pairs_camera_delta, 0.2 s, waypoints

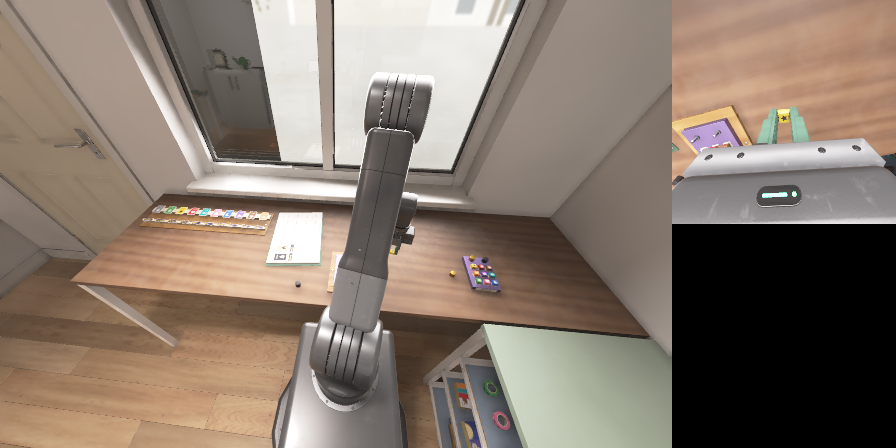R 217 100 858, 1 72 70, 96 19 -20, 17. Base. Camera 739, 0 -71 -70

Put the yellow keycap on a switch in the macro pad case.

position x=-43 y=+6 z=-6 rotation rx=-0.1 ry=+11.6 rz=+12.1 grip=-17 | base forward=+0 left=+0 turn_left=+0.0
